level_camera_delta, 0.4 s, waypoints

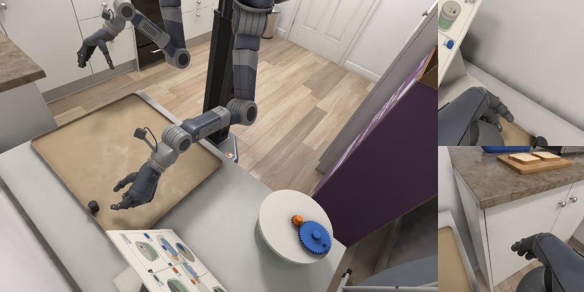R -402 567 845, 5 86 -51, -100 7 2, 96, tips 15 -12 123, 21 106 124, 4 106 125, -13 107 122, -28 104 102. L -201 640 329, -77 63 -9, -13 -2 99, 23, tips 15 -20 124, 15 -73 126, 6 -43 74, -10 -40 66, -21 -39 60. Base. Camera 726, 11 75 65, 99 -14 0

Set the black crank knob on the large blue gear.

R500500500 L461520503499501500499t500500500i500500500m500500499r500499499l501500499
